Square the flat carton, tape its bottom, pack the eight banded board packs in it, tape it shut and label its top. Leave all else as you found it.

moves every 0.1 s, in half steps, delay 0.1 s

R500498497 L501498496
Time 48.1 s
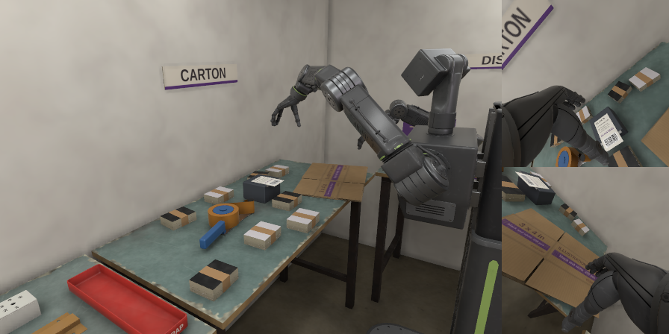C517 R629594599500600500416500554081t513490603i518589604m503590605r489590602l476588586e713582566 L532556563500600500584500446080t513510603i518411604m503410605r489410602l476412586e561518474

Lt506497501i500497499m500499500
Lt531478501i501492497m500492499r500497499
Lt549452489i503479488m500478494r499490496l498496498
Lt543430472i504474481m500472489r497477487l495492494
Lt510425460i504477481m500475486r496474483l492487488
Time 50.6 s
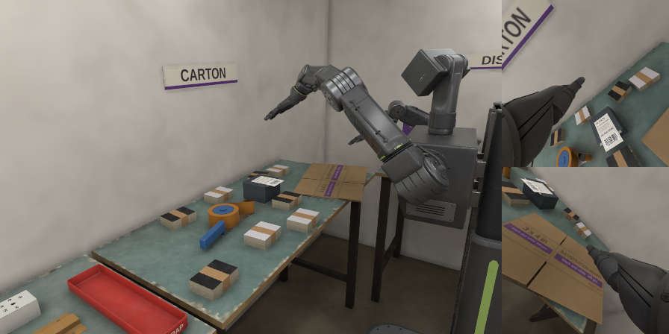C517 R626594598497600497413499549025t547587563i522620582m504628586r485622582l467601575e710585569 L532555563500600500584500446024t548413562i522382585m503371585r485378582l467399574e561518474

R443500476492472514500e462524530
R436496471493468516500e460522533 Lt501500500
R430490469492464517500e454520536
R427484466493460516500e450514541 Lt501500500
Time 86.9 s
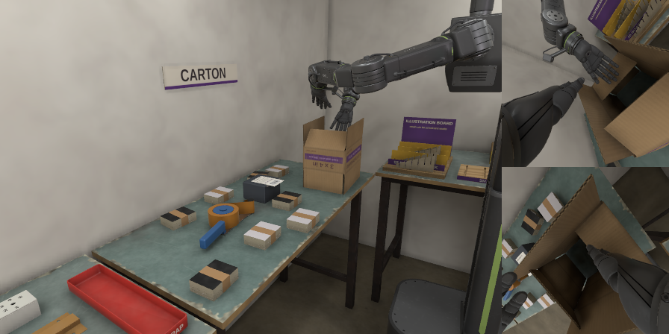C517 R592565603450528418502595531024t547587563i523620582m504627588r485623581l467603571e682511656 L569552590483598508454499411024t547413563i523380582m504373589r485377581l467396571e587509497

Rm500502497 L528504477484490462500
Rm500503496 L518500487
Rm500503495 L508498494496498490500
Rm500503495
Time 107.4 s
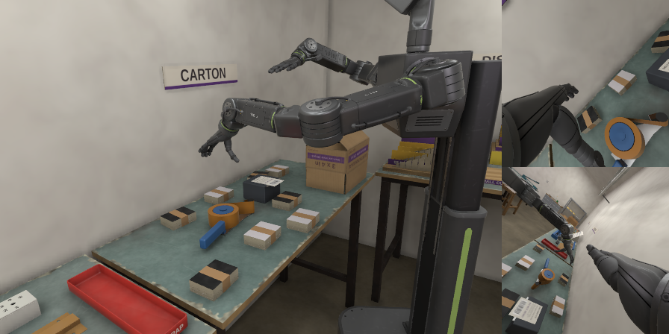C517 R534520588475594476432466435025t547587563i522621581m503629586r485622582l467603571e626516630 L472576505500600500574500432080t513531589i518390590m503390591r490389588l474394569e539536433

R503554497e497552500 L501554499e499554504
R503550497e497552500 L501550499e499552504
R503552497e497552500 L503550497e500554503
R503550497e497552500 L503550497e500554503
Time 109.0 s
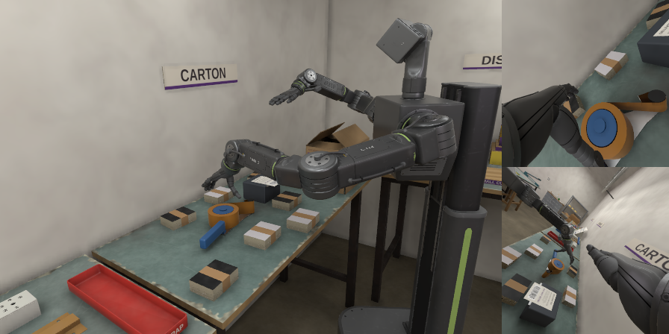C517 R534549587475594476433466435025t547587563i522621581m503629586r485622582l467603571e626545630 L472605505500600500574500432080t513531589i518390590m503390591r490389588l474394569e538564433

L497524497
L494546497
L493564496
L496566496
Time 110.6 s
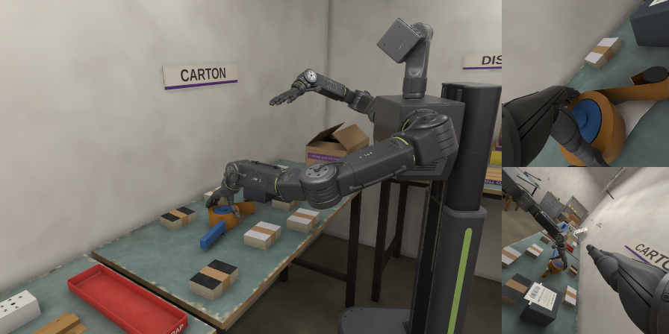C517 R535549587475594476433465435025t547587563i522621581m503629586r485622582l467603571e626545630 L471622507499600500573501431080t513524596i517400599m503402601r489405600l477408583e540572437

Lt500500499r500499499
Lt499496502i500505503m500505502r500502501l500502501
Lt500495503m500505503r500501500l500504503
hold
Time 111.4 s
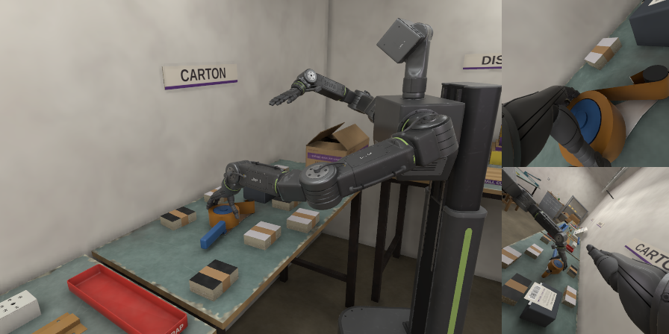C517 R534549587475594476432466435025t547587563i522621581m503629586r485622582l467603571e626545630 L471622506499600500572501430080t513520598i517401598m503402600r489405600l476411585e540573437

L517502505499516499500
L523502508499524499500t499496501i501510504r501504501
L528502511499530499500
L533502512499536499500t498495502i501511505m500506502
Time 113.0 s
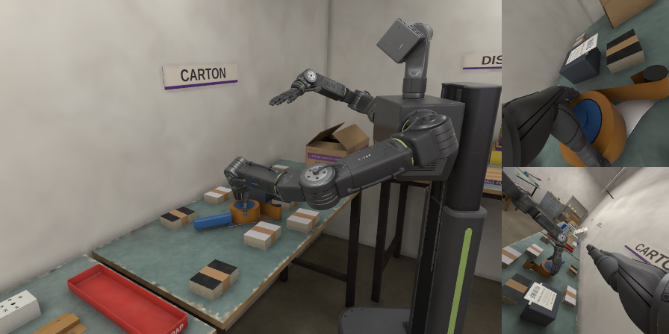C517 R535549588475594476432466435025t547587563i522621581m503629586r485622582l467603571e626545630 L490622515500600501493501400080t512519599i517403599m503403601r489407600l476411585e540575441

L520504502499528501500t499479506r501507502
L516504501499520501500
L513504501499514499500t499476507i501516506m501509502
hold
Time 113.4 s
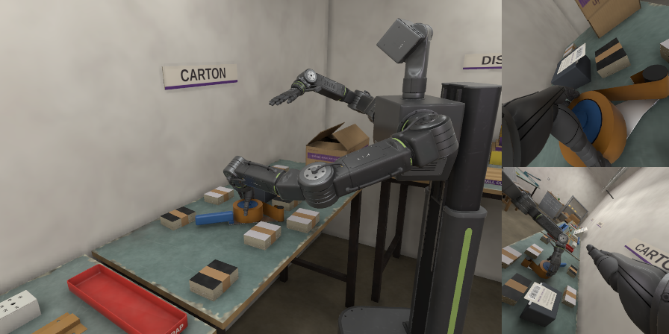C517 R534549587475594476432466435025t547587563i522621581m503629586r485622582l467603571e626545630 L492622515500600501480501402080t512519599i517403599m503403601r489407600l476411585e540574443

Lt499474507i501517506m501510502r501507502
hold
L503504497499502501500t500472507i500519505m500510502
Lt500470507m500511502r501508502
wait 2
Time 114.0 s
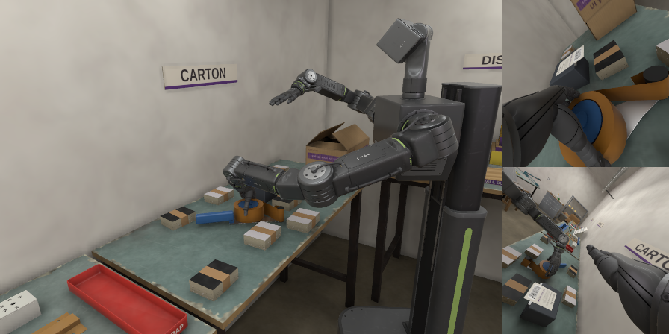C517 R534549588475594476432466435025t547587563i522621581m503629586r485622582l467603571e626545630 L493622516501600501478501402080t512519599i517404600m503404601r489408600l476411585e540574444

L501498499500500500500
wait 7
Lt500477507i500512504m500508501r501506502
Lt499495503i500503502m500502501r500502501
Lt500501500i500499500m500499500r500499500l500499500
Lt499500499i500499499m500498499r500498499l500498499
Lt498499499i500499499m500498498r500498498l500498498
Lt501501499i500499499m500498498r500498498l500497498
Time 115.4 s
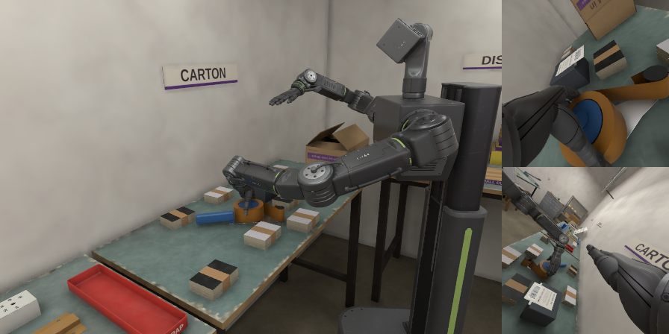C517 R534549588475594476432466435025t547587563i522621581m503629586r485622582l467603571e626545630 L493622516501600501478501402080t513522597i518401598m503401600r489405600l476410584e540574444

Lt499505496i500494495m500494495r500493495l500492494
Lt499511489i500489491m500489491r501485490l497485486
Lt499509488r501487491
Lt500505494i500494496r500491493l498492491
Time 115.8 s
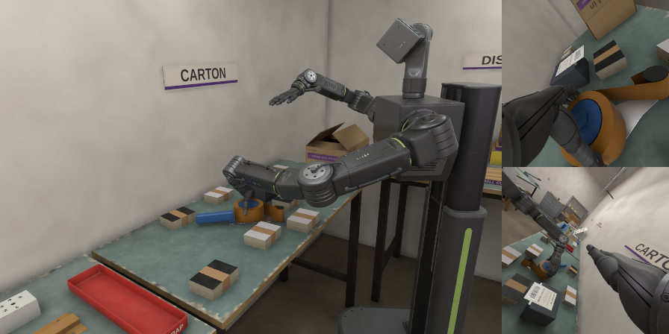C517 R534549588475594476432466435025t547587563i522621581m503629586r485622582l467603571e626545630 L493622516501600501478501402080t512530589i518391590m503392592r490393591l475397573e540574444

Lt500501499
Lm500499500
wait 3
L503496497
R500504494500498500500 L504484496499500501500
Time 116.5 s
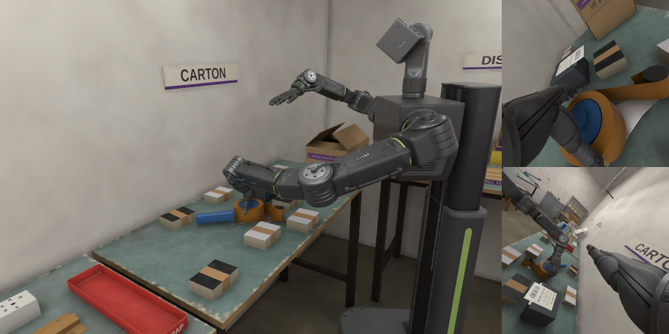C517 R534549588475594476432466435025t547587563i522621581m503629586r485622582l467603571e626545630 L493622516501600501478501402080t512531588i518390590m503389591r489389588l474395571e540574444

R491522486500490500500 L506440494e490468485
R481542476499482501500 L507398487500498500500e487444468
R474556469499478501500 L513378460504490501500e490442432
R470562465497476503500 L520382430507482501500e507456398
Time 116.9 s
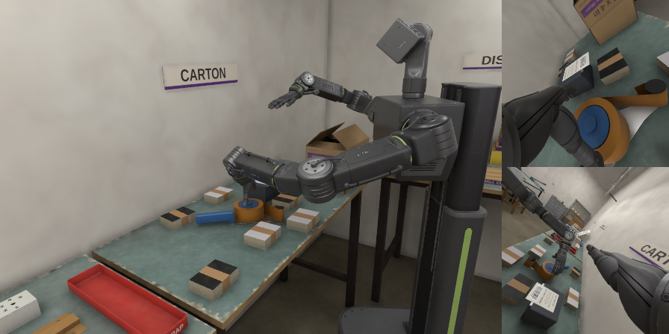C517 R532554585477594473438465430025t547587563i522621581m503629586r485622582l467603571e623544630 L493609514500600501480501402080t512531588i518390590m503389591r489389588l474395571e538568438

R471564464497474503500 L529394400513474501500e524470368
R471566464497474503500 L535402381516468501500e543474352
R470566465497474503500 L539408371516466501500
R470566465496474501500 L541412368516464501500
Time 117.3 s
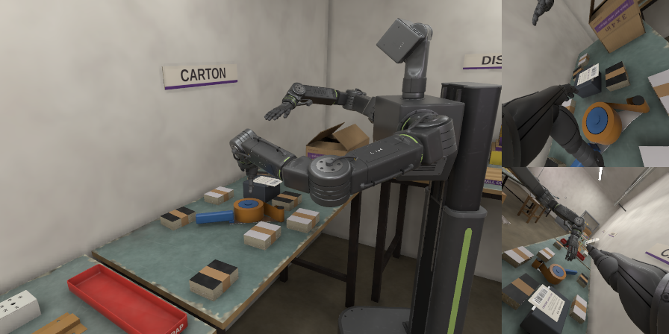C517 R527565579480593469450463422025t547587563i522621581m503629585r485622582l467603571e616543629 L498592497497600508496508400080t512531588i518390590m503389591r489389588l474395571e544563415

R471566467496474501500 L541412368516464501500
R471566467499474501500 L541414368516464501500
R471566467499474501500 L540412366517464500500
R470566465497474503500 L540412366517464500500
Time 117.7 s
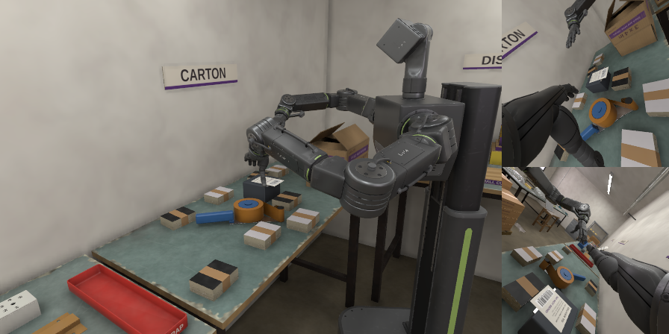C517 R522576573485592464462461416025t547587563i522621581m503629585r485622582l467603571e606542628 L504578476493598516517517403080t512531588i518390590m503389591r489389588l474395571e558558394

R470566465497474503500 L540412366516464501500
R470566465497474503500 L540414366516464501500
R471564467497474503500 L541412368516466501500
R470564468497474503500 L541412368516466501500
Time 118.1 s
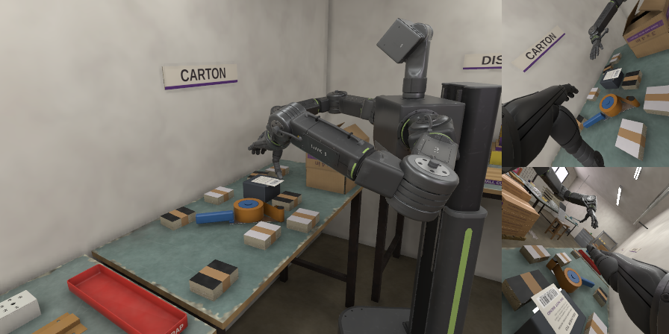C517 R516588568490591461476459412025t547587563i522621581m503629586r485622582l467603571e594545624 L510563454488596523536526410080t512531588i518390590m503389591r489389588l474395571e577552380

R471566467497474503500 L541412368516464501500
R473562468499476501500e441570466 L537418378514466503500
R481542476499484501500 L527442415510476501500
R490524490 L515468453
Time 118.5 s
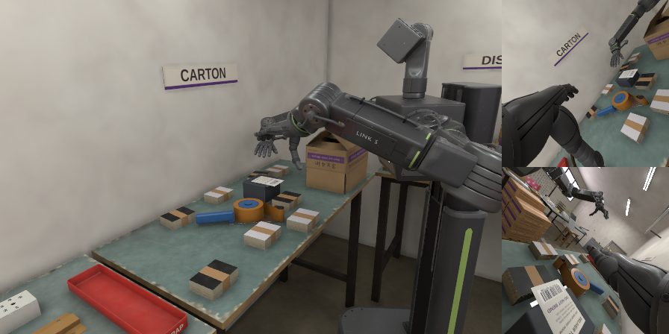C517 R512597562495591458489458410025t547587563i522621581m503629586r485622582l467603571e584553619 L516550435481594528551534421080t512531588i518390590m503389591r489389588l474395571e596545373

L507488484
hold
hold
R503498500
hold
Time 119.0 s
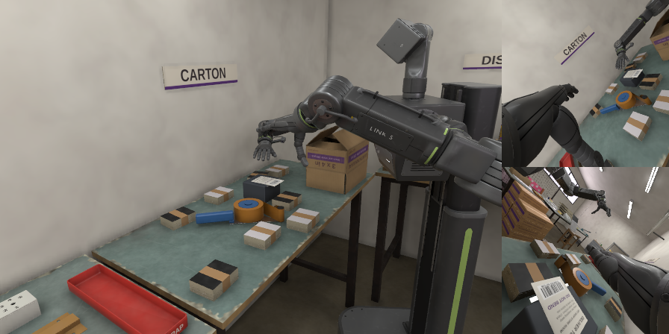C517 R511599562495591458490458410025t547587563i522621581m503629586r485622582l467603571e584555619 L517549433481594528552534422080t512531588i518390590m503389591r489389588l474395571e597545373

hold
R504498501 L503498503
hold
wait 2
R501498501t503499500i500499500m500499501r500499501l500500501
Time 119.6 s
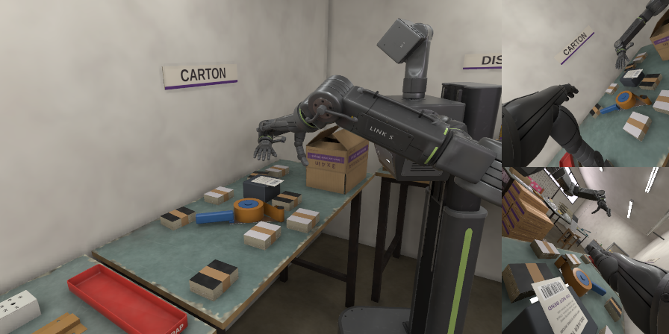C517 R512598562495591458490458410025t547587563i522621581m503629586r485622582l467603571e584555619 L517549433481594528552534422080t512531588i518390590m503389591r489389588l474395571e597545373

Rt526479504i498488512m500489510r502488511l502495506
Rt527476505i497490511m500485513r503486512l504496505
Rt525474505i497486512m500485512r503485512l503494506
Rt519473501i498485510m499483510r501484509l500488509
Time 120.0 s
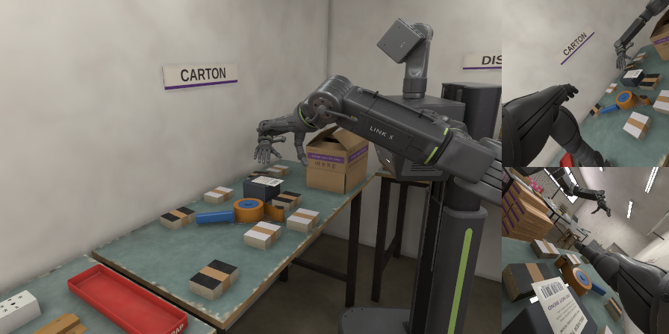C517 R512598562495591458490458410034t572566568i520609593m503615598r488608593l470599577e584555619 L517549433481594528552534422080t512531588i518390590m503389591r489389588l474395571e597545373

Rt517473498i500484509m499483509r499483508l494486509
Rt515472495i503483508m498482507r496482507l494485508
Rt511474494i503483506m499482506r497482505l495484506
Rt509473492i502482505m500481504r499482503l497484505
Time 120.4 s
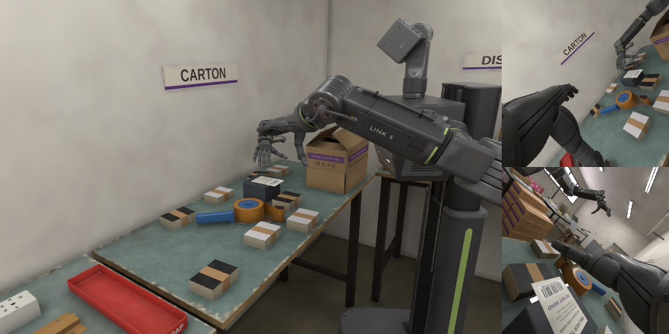C517 R512598562495591458490458410044t591534564i521588604m502594607r485587603l464581587e584555619 L517549433481594528552534422080t512531588i518390590m503389591r489389588l474395571e597545373

Rt506474490i500482503m501481502r502482502l500485504
Rt504474489i498482501m501481501r502482500l503485502
Rt501472487i498482500m501481499r502483499l505486501
Ri498483498m501482497r502483497l505486500
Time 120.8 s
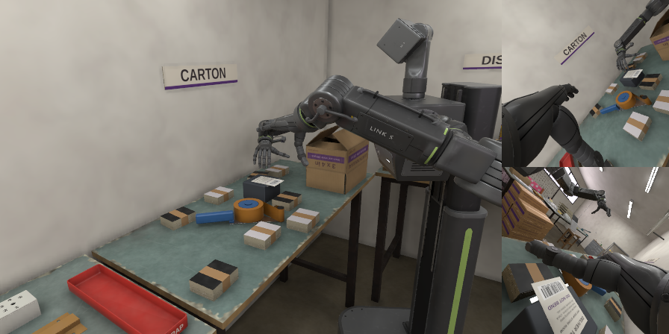C517 R512598562495591458490458410052t598503552i520566607m503570610r487564604l465561591e584555619 L517549433481594528552534422080t512531588i518390590m503389591r489389588l474395571e597545373

Ri498483497m501482496r503484496l505487498
Ri498483495m501483494r503484494l505487497
Ri498484494m500484493r502485493l505487496 B503502502
Ri498485493m500485492r502486492l505488495 B510508509
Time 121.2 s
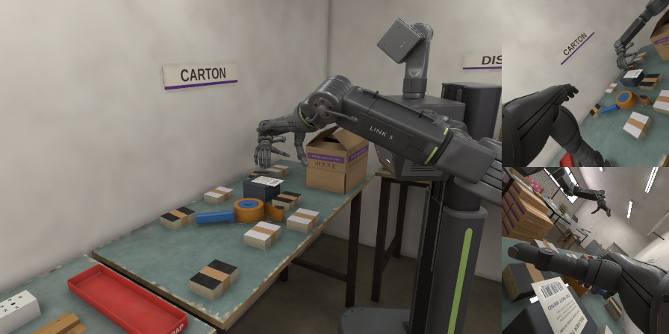C517 R511598562495591458490458410038t597496549i518544602m504548603r490544598l472545589e583555618 L517549433481594528552534422080t512531588i518390590m503389591r489389588l474395571e597545372

Rt499495497i499487492m501486491r502487491 B520517519
R496500493i500491493m501487490r501490491 B530526528
Ri500495495m501491491r501493492l501498499 B538533534
Ri500497495m500495493r500497494 B544538539
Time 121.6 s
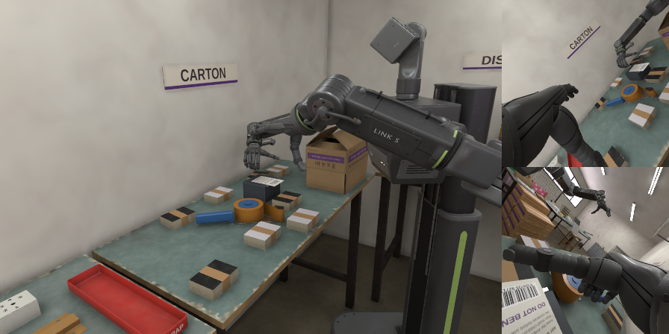C517 R494598543498591458497458410027t596491546i517531593m505531591r492530587l475537585e561555605 L509549415479594527558534426080t512531588i518390590m503389591r489389588l474395571e594545361

Ri499497495m500498494r500498495 B546540542
Ri500498495m500499495 B545539542
Ri500498495m500499495 B542537539
Ri500498495m500500495l499499500 B537532534
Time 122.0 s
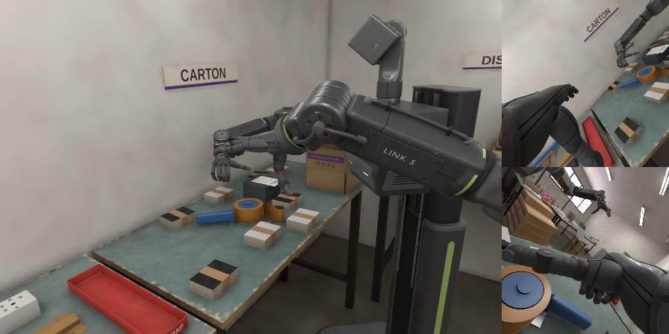C517 R468598509504591458508458410025t596491546i517528587m505529584r492528582l476537585e528555580 L499549384476594524567534434080t512531588i518390590m503389591r489389588l474395571e591545341

Ri500499495 B529525527
Ri500499495m500500498 B520517518
B509508508
hold
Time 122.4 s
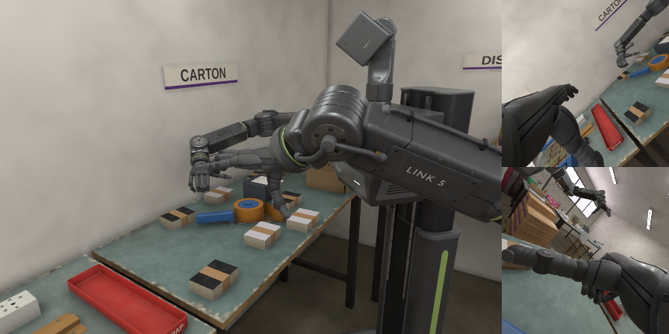C517 R458598492506591459513458410024t596491546i517526581m505529581r492528582l477538585e513555566 L496549368475594523571534438080t512531588i518390590m503389591r489389588l474395571e590545332

hold
hold
hold
hold
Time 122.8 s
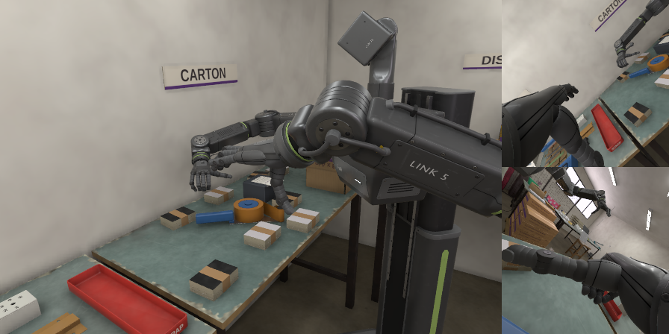C517 R459598493506591458513458410024t596491546i517526580m505529581r492528582l477538585e514555566 L497549370474594522571534438080t512531588i518390590m503389591r489389588l474395571e590545332

hold
hold
hold
hold
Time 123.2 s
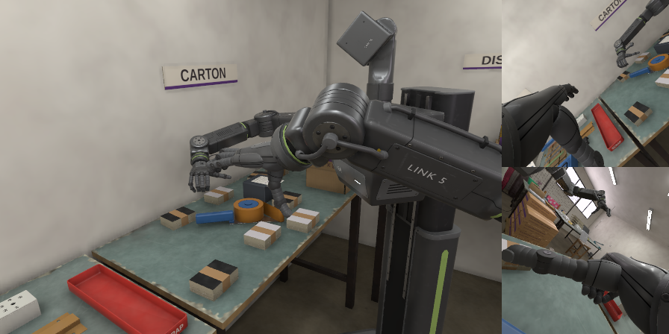C517 R458598493506591458513458410024t596491546i517526580m505529581r492528582l477538585e514555566 L497549370475594523571534438080t512531588i518390590m503389591r489389588l474395571e590545332

hold
R500532500e494522492
R499564499e494546486
R499590499e494562480
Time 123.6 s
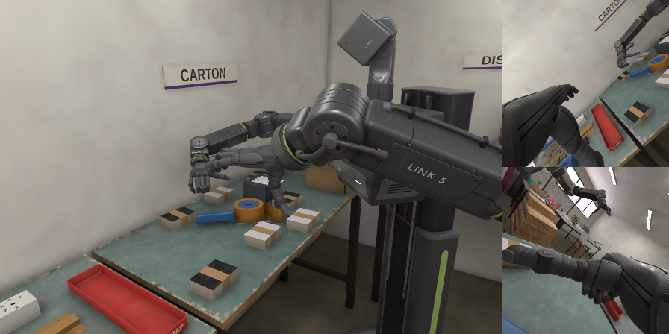C517 R458602493506591458513458410024t596491546i517526580m505529581r492528582l477538585e513558565 L497549369475594523571534438080t512531588i518390590m503389591r489389588l474395571e590545332

R499598499e492564476
R497600500e495564473
R499596499e497562472
R500570500e497546477
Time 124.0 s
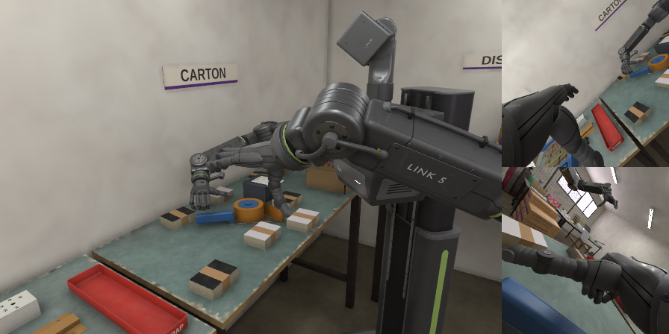C517 R457619493506591458513457410024t596491546i517526580m505529581r492528582l477538585e512568561 L497549370475594523571534438080t512531588i518390590m503389591r489389588l474395571e590545332

Re498524487
hold
hold
hold
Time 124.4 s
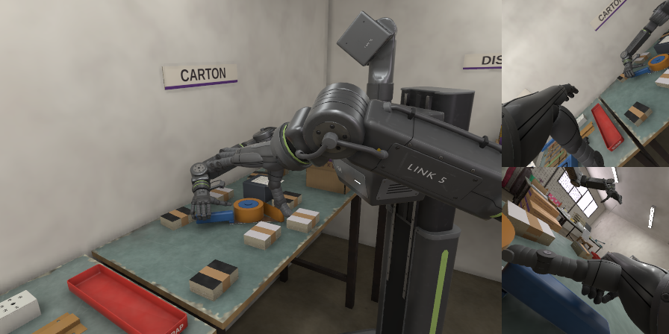C517 R457624492506591458513458410024t596491546i517526580m505529581r492528582l477538585e512571560 L497549369475594523571534438080t512531588i518390590m503389591r489389588l474395571e590545332

R501518501
R500536503500498500500
R501552504
R501554504
R502546510
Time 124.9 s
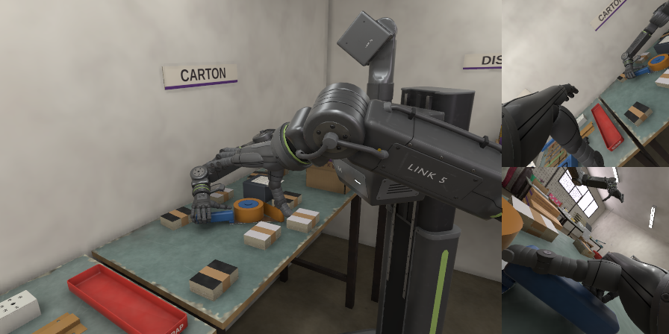C517 R457629493507591458514458411024t597491545i517526580m505529581r492528582l477538585e512575557 L497549369475594523571534438080t512531588i518390590m503389591r489389588l474395571e590545332

R502536516t499499503
R502530524t496497507
R499516527497500503500t495496509
R499510524t498498504l499498500
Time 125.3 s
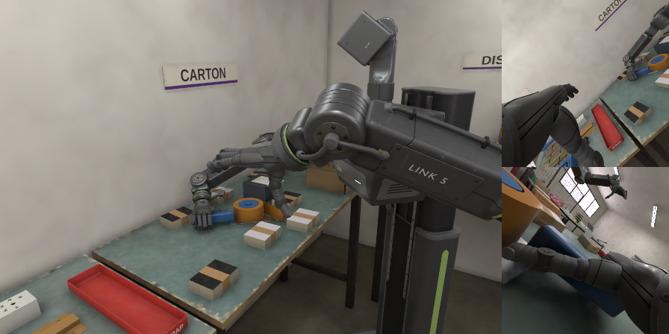C517 R457634495507591459515458410025t595490547i517527580m505529581r492528581l476537585e512577556 L497549369475594523571534438080t512531588i518390590m503389591r489389588l474395571e590545332

Rt501501499i499499499r501500500l501497500
Rt503502496l502496499
Rt502501496i499499500r501501501l502494498
Rt501500497l503493497
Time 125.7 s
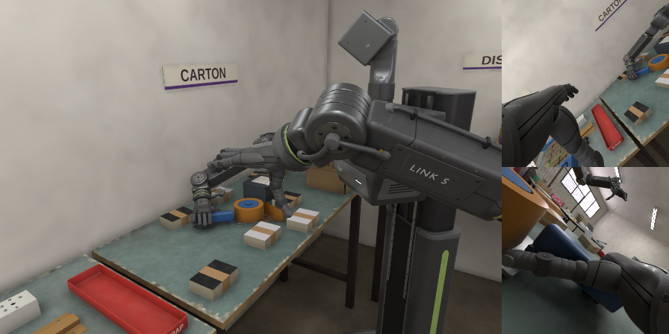C517 R456634497506591458516458411022t596493549i516526580m505529581r493528581l476538586e512577556 L497549369474594523571534438080t512531588i518390590m503389591r489389588l474395571e590545332

Rr499500500l503492496
Ri500499494m500496490r500494489l504491492
Rm500494488r499492488l504491492
Rm500494487r500493488l504491491
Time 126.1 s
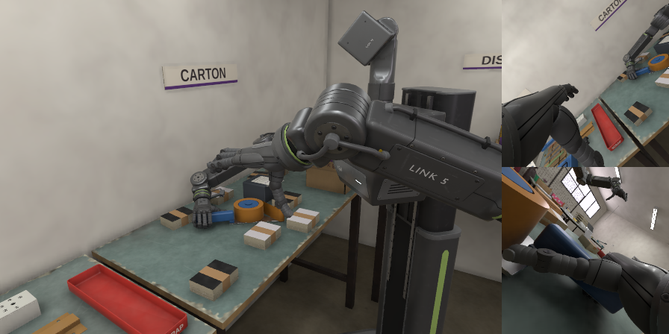C517 R456634497506591458515458411022t597492547i515525576m505527576r493525576l480530580e512577556 L497549369475594523571534438080t512531588i518390590m503389591r489389588l474395571e590545332

Rm500496488r500496489l501492490
Rt499498499m500497488r501499492l500492489
Rt499497498m500498488r502500492l501496492
Ri500500499m500498488r502500492l500499494
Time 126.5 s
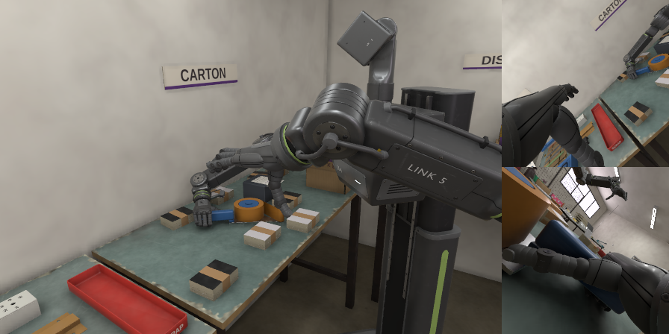C517 R456635497507591458515458411021t596491546i516525574m504523567r493521566l481520569e512577556 L497549369475594523571534438080t512531588i518390590m503389591r489389588l474395571e590545332

Ri500500498r502500492
Rr501500492
Rt501502500m500499490
hold
Rt501503503i500500498
Rt500503504
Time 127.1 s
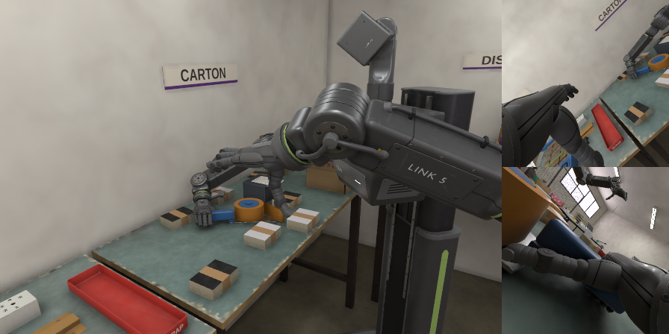C517 R456635497506591458515458411019t597492545i516525571m505523566r494521565l481521566e512577556 L497549369475594523571534438080t512531588i518390590m503389591r489389588l474395571e590545332

Rt498501504i500500497
Rt497495500i501502496m500503497r499503497l502503499
Rt500497494i500501496r499502495l503501496
Rt501497493i500502496r499501495
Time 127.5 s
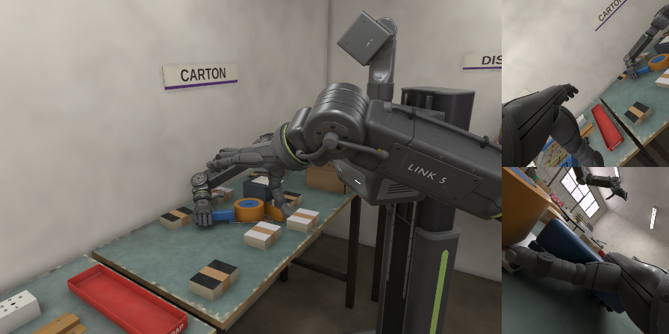C517 R456635498506591458515458411022t595491547i516527568m505525567r493523565l482523566e512577556 L497549369475594523571534438080t512531588i518390590m503389591r489389588l474395571e590545332

Rt501497494i500501495
Rt500498494i500500494m500501496l501499496
Rt500499494m500502496r499501495
Rt501501496
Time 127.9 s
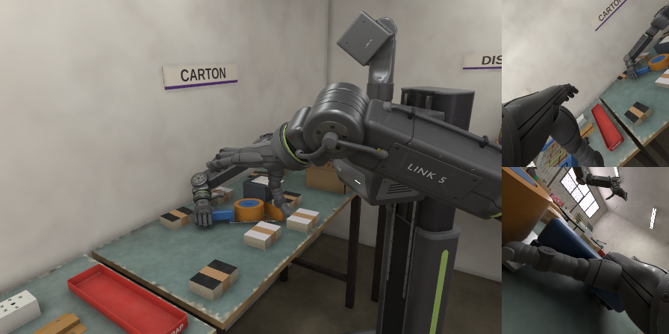C517 R456635498506591458515457411025t597489539i516527567m505526567r493523565l482523565e512577556 L497549370475594523571534438080t512531588i518390590m503389591r489389588l474395571e590545332

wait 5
R501500499
hold
hold
hold
R501476501e496482507
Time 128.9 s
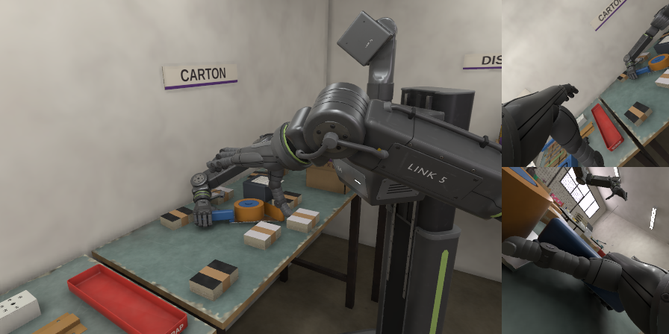C517 R456635497506590458515457411024t598491538i516527567m505527567r492523565l482523565e512577556 L497549370475594523571534438080t512531588i518390590m503389591r489389588l474395571e590545332

R501450501
R501412501
R503384500
R504362504503500503500
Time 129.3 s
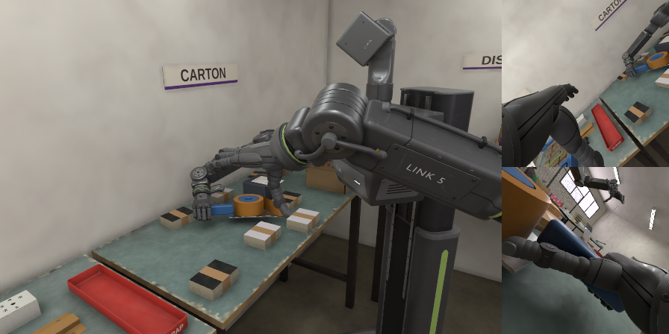C517 R456624497505590458515457411024t598491538i516527567m504527567r492523565l482523565e513572561 L497549370475594523571534438080t512531588i518390590m503389591r489389588l474395571e590545332

R506352508506498508500e512430539
R509348517510498521500e521426545
R512348525513498532500e533428549
R515350531516496544500e542434549
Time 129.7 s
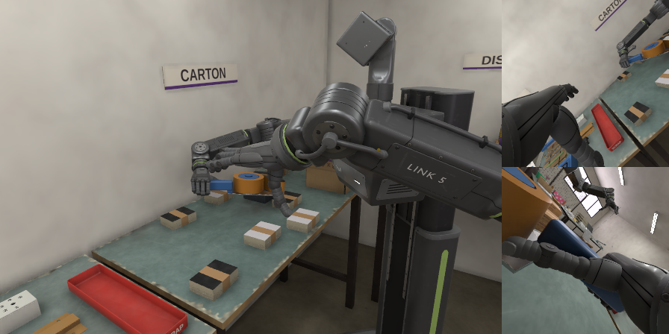C517 R456600500494592462520463409024t598491538i516527567m504527567r492523565l482523565e517560569 L497549370475594523571534438080t512531588i518390590m503389591r489389588l474395571e590545332

R515350537518496551500e543434544
R515352537518496553500
R515352537518496553500
R515354537518496553500t498500510
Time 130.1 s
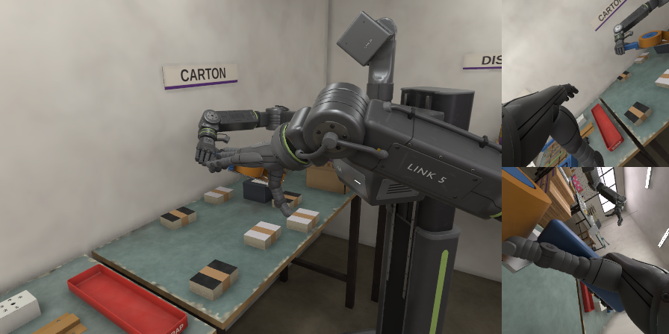C517 R457576506466589470531480407024t598491538i516527567m504527567r492523566l482523565e526550577 L497549370475594523571534438080t512531588i518390590m503389591r489389588l474395571e590545332

R515354537521496553500t496500517m500502496
R515354537521496553500t492499520
R513354538521496553500t493499515r499501495
R512356537519496555500t498498502m500502496e520464508
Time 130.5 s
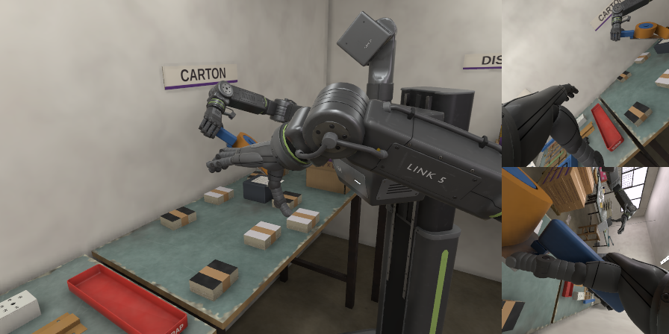C517 R458552512439576477536501407023t593492556i516528568m504528568r492523566l482523565e531545580 L497549370475594523571534438080t512531588i518390590m503389591r489389588l474395571e590545332

R512358537519498555500t502498495
R512358537519498555500
R513358538519498555500t503499491
R513358538519496555500t503499486m500502496
